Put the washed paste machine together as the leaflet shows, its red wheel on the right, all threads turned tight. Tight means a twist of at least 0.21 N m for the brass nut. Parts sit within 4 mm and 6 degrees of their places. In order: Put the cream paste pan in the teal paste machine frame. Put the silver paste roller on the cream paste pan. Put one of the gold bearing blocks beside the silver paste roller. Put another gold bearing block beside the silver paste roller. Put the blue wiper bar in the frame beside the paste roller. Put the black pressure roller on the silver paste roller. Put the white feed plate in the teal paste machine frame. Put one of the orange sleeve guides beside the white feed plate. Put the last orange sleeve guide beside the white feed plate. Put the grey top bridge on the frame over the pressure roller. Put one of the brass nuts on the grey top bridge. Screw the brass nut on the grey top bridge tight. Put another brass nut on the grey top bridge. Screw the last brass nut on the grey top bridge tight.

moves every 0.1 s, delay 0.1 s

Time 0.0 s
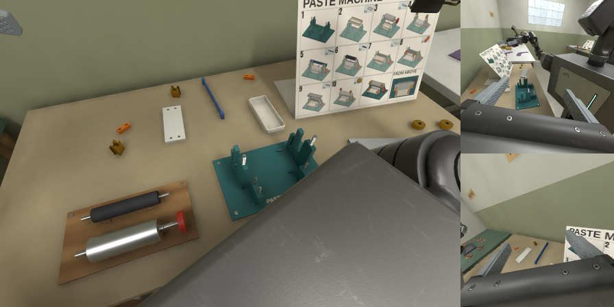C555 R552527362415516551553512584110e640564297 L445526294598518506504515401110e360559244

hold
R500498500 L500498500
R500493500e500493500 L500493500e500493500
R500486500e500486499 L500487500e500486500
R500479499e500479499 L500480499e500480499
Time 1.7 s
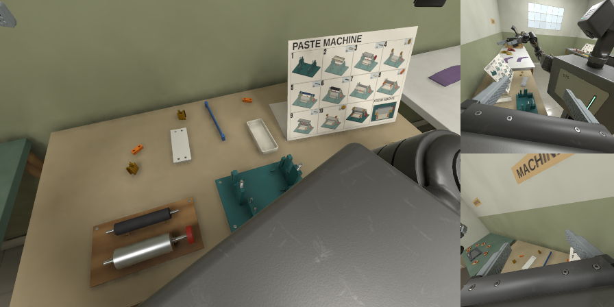C555 R552525362415516551553512584110e640563298 L445523294598518506504515401110e360558244

R500480500e500480499 L500480500e500480500
R500481500e500480499 L500481499e500481500
R500485500e500483496 L500485499e500484498
hold
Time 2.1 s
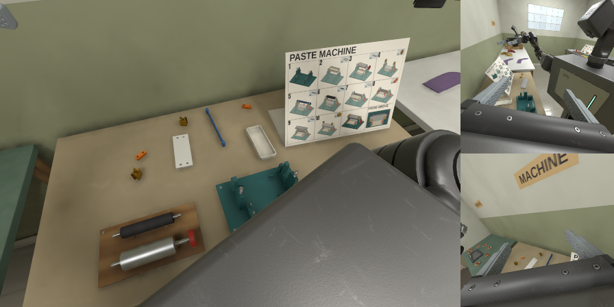C555 R552526362415516551553512584110e640564298 L445524294598518506504515401110e360559244

R500498499 L499498500
hold
hold
hold
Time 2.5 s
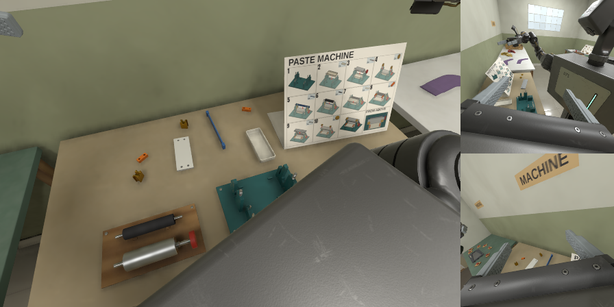C555 R552527362415516551553512584110e640564297 L445526294598518506504515401110e360559244

R500499500
B498500498
B489500491
B474500479
R504499496 L504499497 B459501467
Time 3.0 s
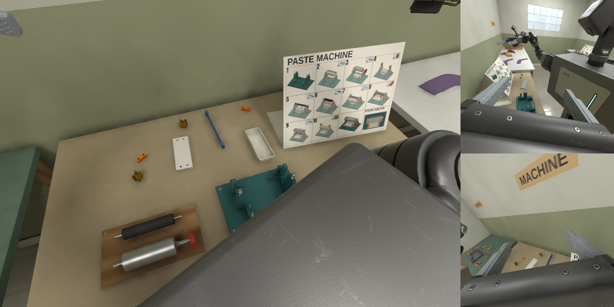C555 R552527362415516551553512584110e641564295 L445526294598518506504515401110e361559243

B449502457
R507498494 L506497495 B444502453
B445502456
B452502462
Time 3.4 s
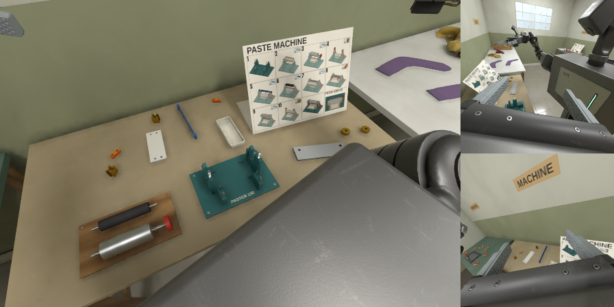C555 R553527362415516551553512584110e639564297 L445526294598518506503515401110e360559244

B464501471
R496500502 B480501485
R495501504 L496501503
L495502504
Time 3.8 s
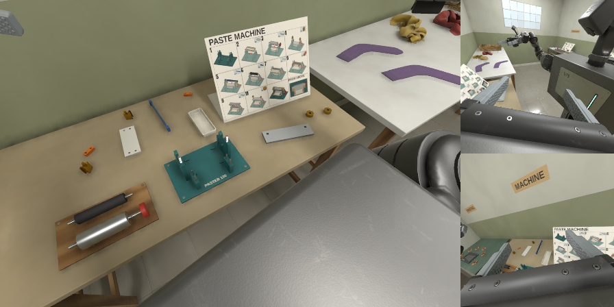C554 R553527362415516551553512584110e639565298 L445525294598518506504515401110e359559245

hold
hold
hold
hold
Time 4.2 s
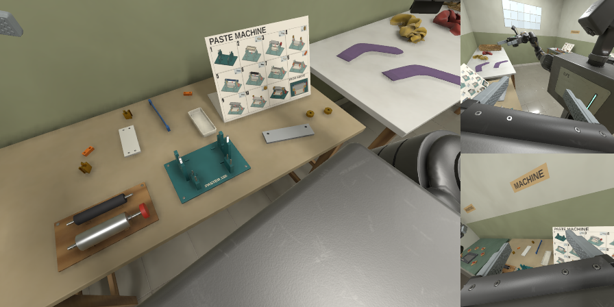C555 R552527362415516551553512584110e641564297 L445526294598518506504515401110e361559244

hold
hold
hold
hold
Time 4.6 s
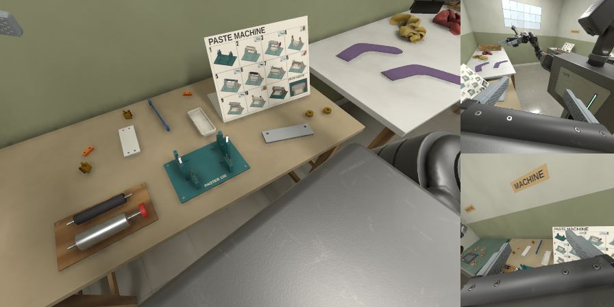C555 R552527362415516551553512584110e640564297 L445526294598518506504515401110e360559244

R492504503500500500489
R482509508500500499474
R469516513499501497500
R461522516498502495500
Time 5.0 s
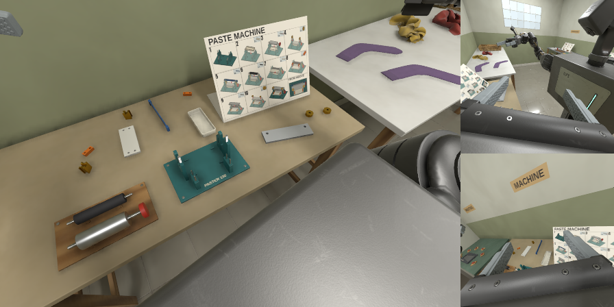C555 R549529364416516551553512584095e639564299 L445526294598518506504515401110e360559244

R458527518496503493500
R457530518495503492500
R457532518495504490500
R458534518494504489500
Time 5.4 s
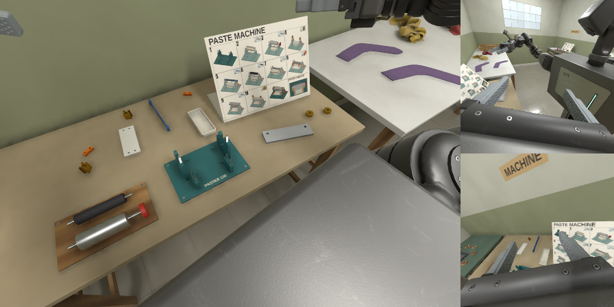C555 R532539371419526553557511582084e636555313 L445526294598518506504515401110e360559244

R458535518493505488500
R458537518492506487500
R459537517491506487500
R461538517491506487500e441483556
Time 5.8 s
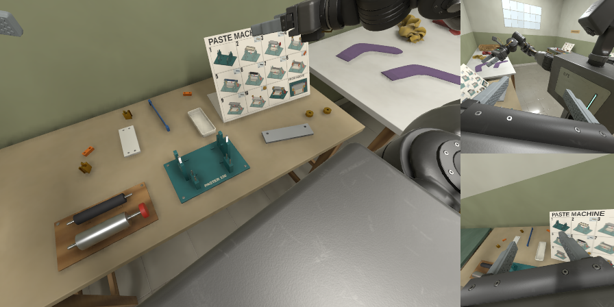C555 R515554378428544554563509577084e621546338 L445526294598518506504515401110e360559244

R462539516490506486500e437483550
R463539516490507486500e438477541
R464541515489507486500e439476533
R466541515490507487500e442474524
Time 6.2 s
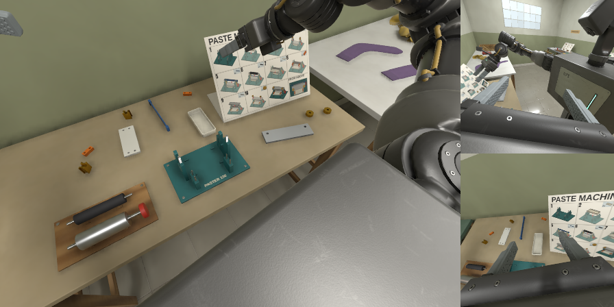C555 R499570385443564551571507570084e596539358 L445526294598518506504515401110e360559244

R467543514489507488500e442476519
R469544514489507488500e442478515
R471545513489506489500e443485512
R472545512490506490500e445496510
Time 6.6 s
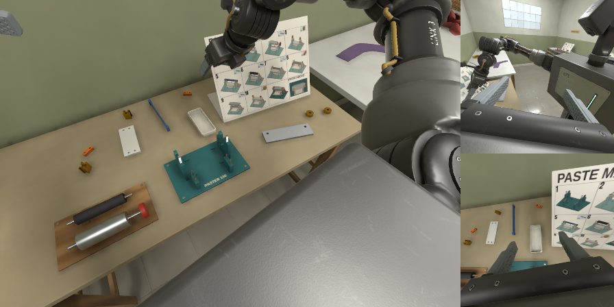C555 R485588391460580545578504563084e573530367 L445526294598518506504515401110e360559244

R473548512491506491500
R475549511491506492500
R479552509492505493500
R482552508493504495500
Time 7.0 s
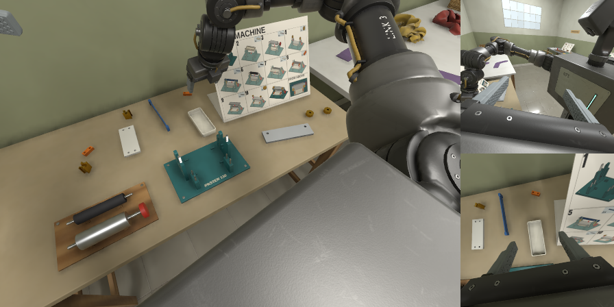C555 R474607396475590536583501556084e551532370 L445526294598518506504515401110e360559244

R486551506495503496500
R491548504497502498500
R495538502498501499500
R499526501
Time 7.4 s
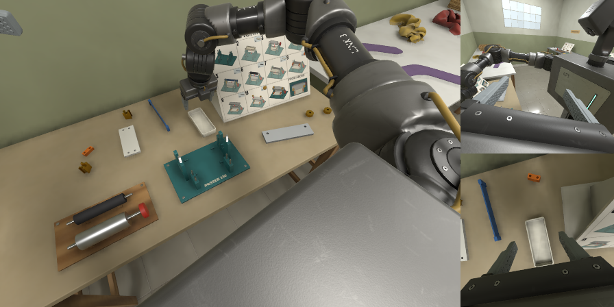C555 R468628398482594530585500552084e538543371 L445526294598518506504515401110e360559244

R500513500
hold
hold
hold
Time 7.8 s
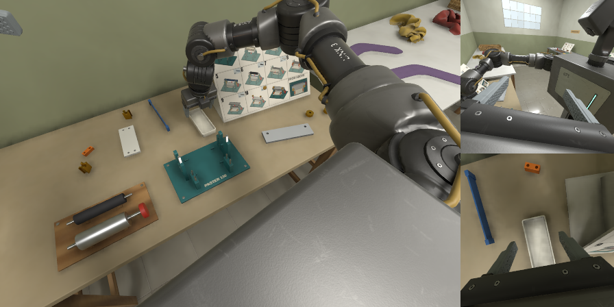C555 R468635398482594529586500552084e536548371 L445526294598518506504515401110e360559244

R500507500
R499515500500500500483
R499521500
R499521500
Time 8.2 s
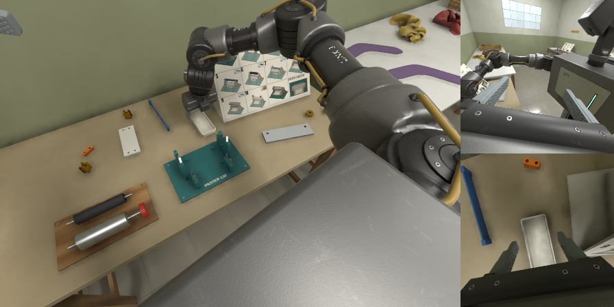C555 R467639398482594529586500552071e536550371 L445526294598518506504515401110e360559244

R500519500
R500513500501500501500
R500507500
hold
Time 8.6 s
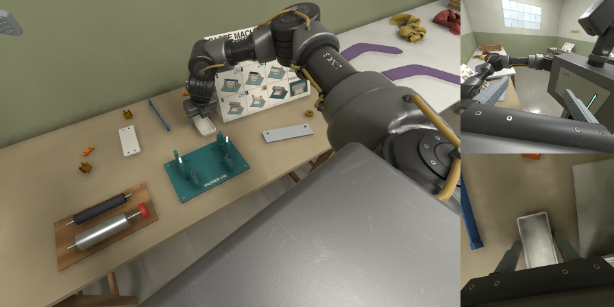C555 R467645398482594529586500552067e535555371 L445526294598518506504515401110e360559244

hold
R500499500500500500460
R500500500500500500460
R500500500500500500460
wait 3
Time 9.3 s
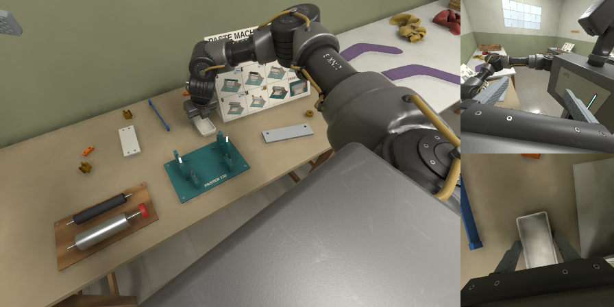C555 R467646398482594530586500552067e535555371 L445526294598518506504515401110e360559244

R500499500500500500460
R501499500500500500490
R501499500500500500490
R500500500500500500490
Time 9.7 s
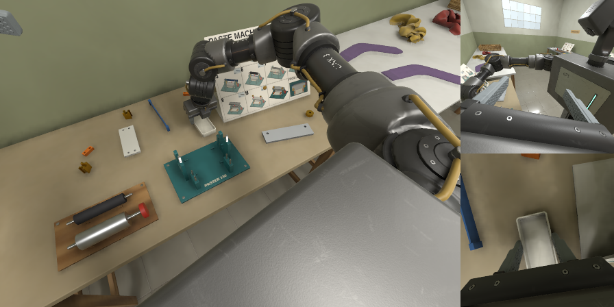C555 R467646398482594530586500552057e535555371 L445526294598518506504515401110e360559244

hold
hold
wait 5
R500489499
R500477498500498500500
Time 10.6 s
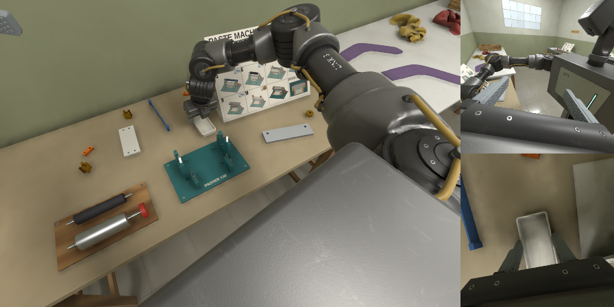C555 R467646398482594530586500552057e535555371 L445526294598518506504515401110e360559244

R500466493500493500500
R500462487500487500500
R500464482500483500500
R500471480500481499500
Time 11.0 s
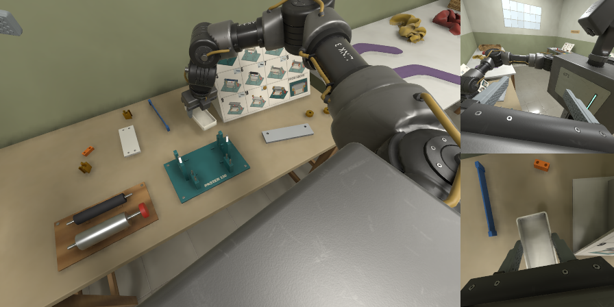C555 R467632395478594528579500562057e539548372 L445526294598518506504515401110e360559244

R500479479499480499500
R500482480499479500500
R500484480499479500500
R500485479500480500500
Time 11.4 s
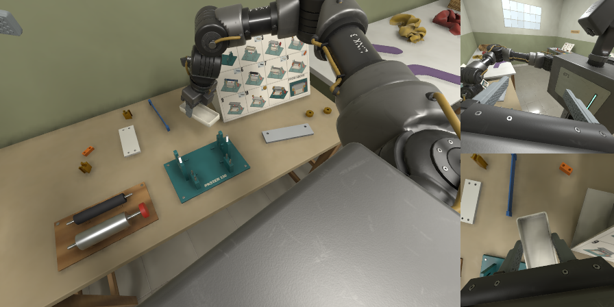C555 R467624386472594520558500582057e545542372 L445526294598518506504515401110e361559244

R500486479500480500500
R501488478500480500500
R501489479499480500500e509491499
R501489479499479500500e508491499
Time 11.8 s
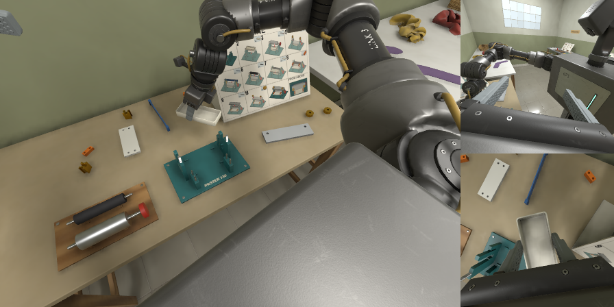C555 R468618378467594512533500595057e549539371 L445526294598518506504515401110e360559244

R502490478500480500500e507493499
R502491477500480500500e506495499
R502491477500480500500e505494499
R503491477499480500500e502492498
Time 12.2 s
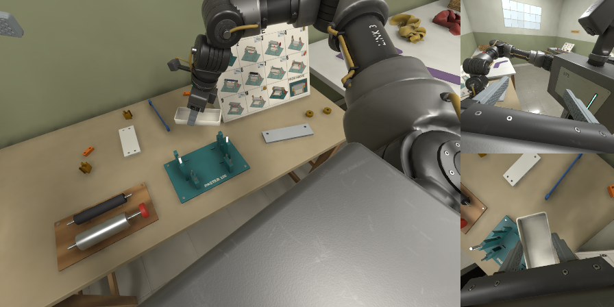C555 R468614369465594502504500600057e552536371 L445526294598518506504515401110e360559244

R503492475500480500500e500493498
R503493474500480499500
R504493473500479500500
R504493472499480500500
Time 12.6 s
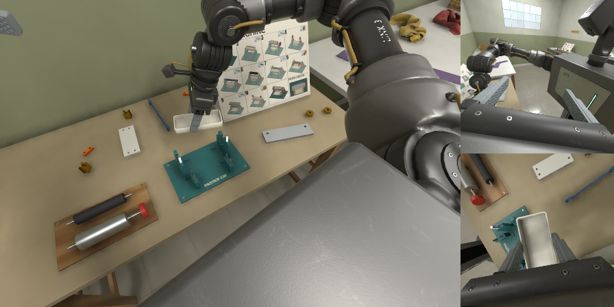C555 R470611358467594492475500597057e552533370 L445526294598518506504515401110e360559244

R505496472499482500500
R504500474500484500500
R503506480500489500500
R501510488500493500500
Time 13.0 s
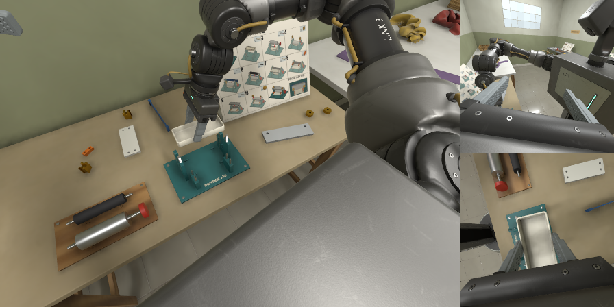C555 R471610348469594484452499588057e552532370 L445526294598518506504515401110e360559244

R501508495
hold
hold
hold
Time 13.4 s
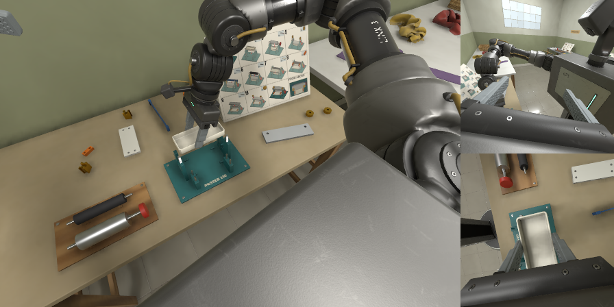C555 R472613345470594482448500586057e551534370 L445526294598518506504515401110e360559244

hold
hold
R500503500
R500506501499501500500
R500509500
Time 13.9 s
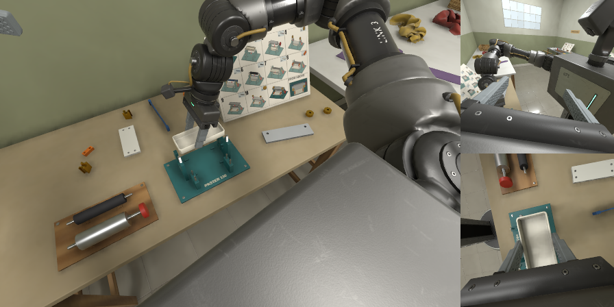C555 R472614346470594482449500586057e551534371 L445526294598518506504515401110e360559244

R499511500
R500514500
R500517500
R501519500
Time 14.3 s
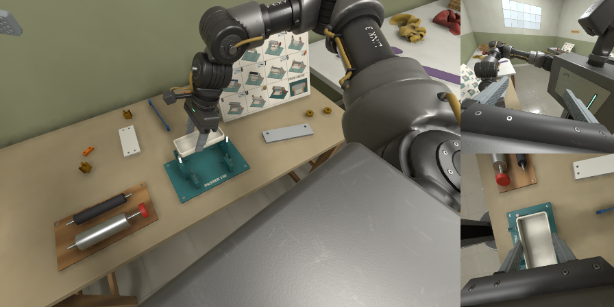C555 R471618346470594482449501586057e551537371 L445526294598518506504515401110e360559244

R500522500
R500525500
R500528500e495515501
R500530500
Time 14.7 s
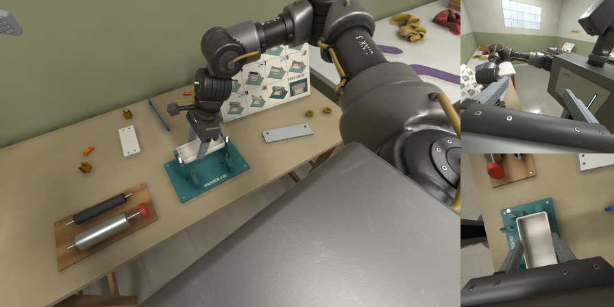C555 R472628346470594482449501586057e549543372 L445526294598518506504515401110e360559244

R500530500501500500500
R501528499
R501524499
R500517500
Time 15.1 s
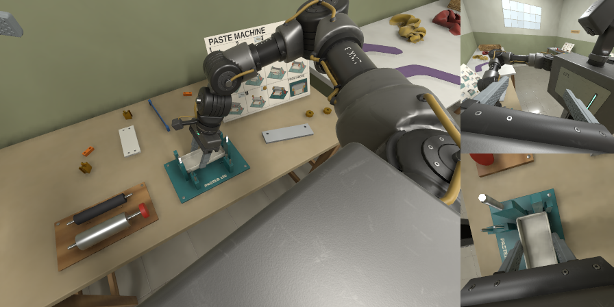C555 R472641346470594482449500586057e547551372 L445526294598518506504515401110e360559244

R500510500
R500504500
R500501500
hold
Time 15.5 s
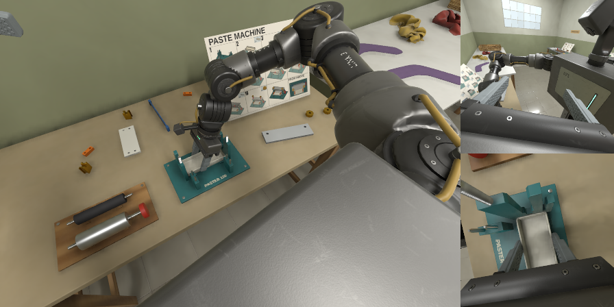C555 R472644346470594482449500586057e547554372 L445526294598518506504515401110e360559244

hold
R500500500
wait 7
R500500500500500500510 L491503498
R500498500500500500508 L481508497500498501500
R500491500 L468515495499495501500
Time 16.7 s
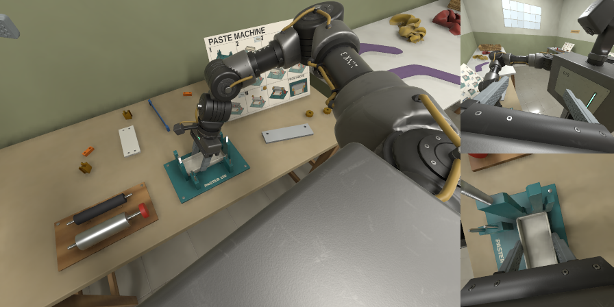C555 R471644346470594482449500586061e547554372 L442527293598518507504515401110e360559243

R499483500 L461520494499492502500
R499476499 L457526493498488504500
R498471497 L458529493497485505500
R492463492 L461531493497483506500
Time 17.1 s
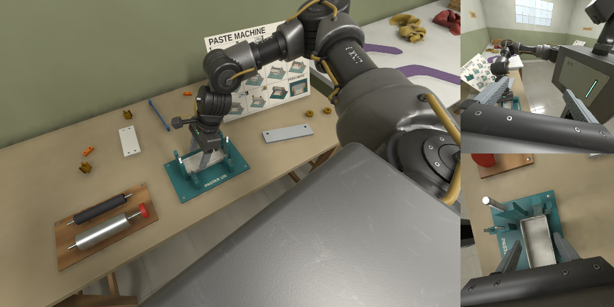C555 R471637346470594482449500586065e548551372 L427536291596522520517513402110e354561229

R484458485500500500503 L463530494497482506500
R475460476 L465530495496482505500
R468466469500500499505e460474494 L467529495495483505500
R462474464e451477491 L469529496495483505500
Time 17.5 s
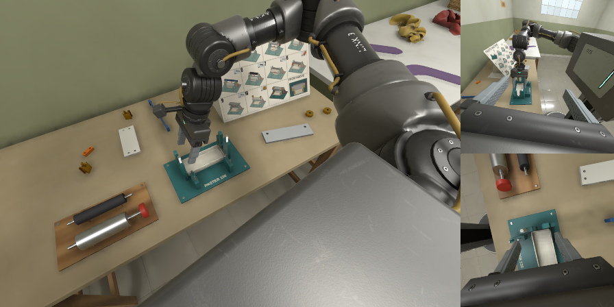C555 R466623340470594483449500586068e542541372 L413547289587529539537511408110e350564209

R460480462e448482488 L470528496495482505500
R459486461e448489486 L471528496495482504500
R459490461e447491482 L472528496495482504500
R458494460 L472530496494482504500
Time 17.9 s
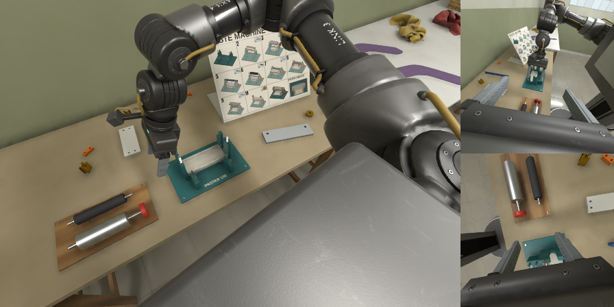C555 R448613323471594482449500586070e522533367 L399560287571539559561507421110e350566193

R458498460 L471530495494482503500
R457502459 L470531495494482503500
R458505460 L469532495494483502500
R458509460 L467535495493482502500
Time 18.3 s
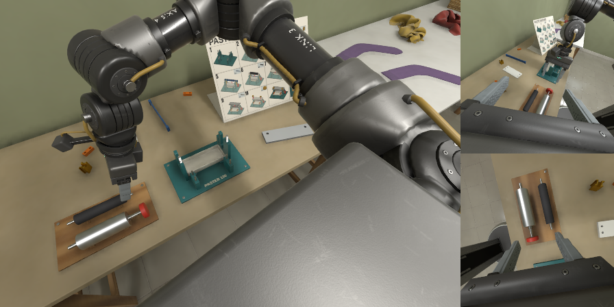C555 R430613306471594482449501586070e500532357 L387573285553547571579504439110e352567181

R460514462 L465538495494482502500
R465523466 L463540494494484501500
R471529472 L462541494494485501500
R482529483 L463538495496488501500
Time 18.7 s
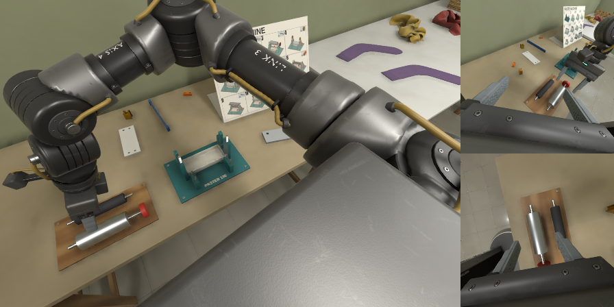C555 R415620291471594482449501586070e481537343 L373588283535554577591501458110e355567171

R492524493 L467535495497492501500
R499514500 L474527496498495500500
R501505501 L483517498
L492509499
